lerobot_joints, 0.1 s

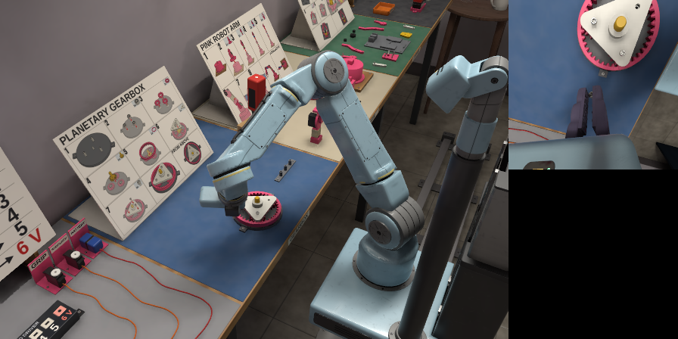R joints 18 36 83 115 -83 100 -62, 402 202 80, 17 -31 -93, -89 -45 -1, 8. Torso joints 326. Base. Camera -79 922 900, 40 -67 -62, -87 -50 -1
{"j1.pos": 18.2, "j2.pos": 35.9, "j3.pos": 83.0, "j4.pos": 114.8, "j5.pos": -82.7, "j6.pos": 100.1, "j7.pos": -62.2, "grip.pos": 10, "t1.pos": 325.6, "forward.pos": 0.0, "left.pos": 0.0, "turn_left.pos": 0.0}

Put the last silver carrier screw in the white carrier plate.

{"j1.pos": 14.1, "j2.pos": 33.9, "j3.pos": 75.5, "j4.pos": 112.4, "j5.pos": -81.7, "j6.pos": 108.5, "j7.pos": -52.5, "grip.pos": 0, "t1.pos": 325.5, "forward.pos": 0.0, "left.pos": -0.2, "turn_left.pos": 0.0}
